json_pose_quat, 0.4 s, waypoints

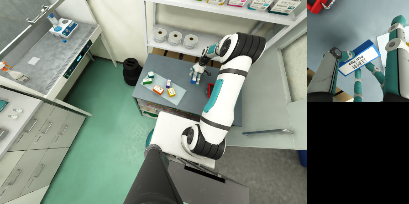R 653 7 137, -5 1 -100, 0 100 1, 39, tips 0 -26 147, 105 -34 136, 16 23 147, -17 23 146, -104 -34 137. Base. Camera -3 204 931, 34 11 -93, 30 -95 0
{"arm": {"position": [0.653, 0.007, 0.137], "rotation": [0.023, 0.000, -1.000, -0.003], "gripper": 0.039, "thumb": [0.000, -0.026, 0.147], "index": [0.105, -0.034, 0.136], "middle": [0.016, 0.023, 0.147], "ring": [-0.017, 0.023, 0.146], "little": [-0.104, -0.034, 0.137]}, "base": [0.000, 0.000, 0.000]}

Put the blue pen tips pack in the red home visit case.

{"arm": {"position": [0.665, -0.105, 0.137], "rotation": [0.020, -0.254, -0.967, -0.006], "gripper": 0.025, "thumb": [0.000, -0.024, 0.146], "index": [0.107, -0.035, 0.134], "middle": [0.015, 0.021, 0.146], "ring": [-0.015, 0.021, 0.145]}}
